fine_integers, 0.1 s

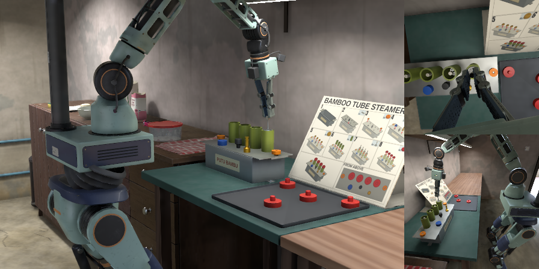R 608 31 1010, 22 3 -97, 15 -99 0, 11. Base. Camera -650 -1540 1283, 53 83 -17, 84 -54 -1
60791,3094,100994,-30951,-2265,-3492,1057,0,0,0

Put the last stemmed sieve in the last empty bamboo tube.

60792,3093,100493,-30960,-2247,-3491,781,-8,12,0
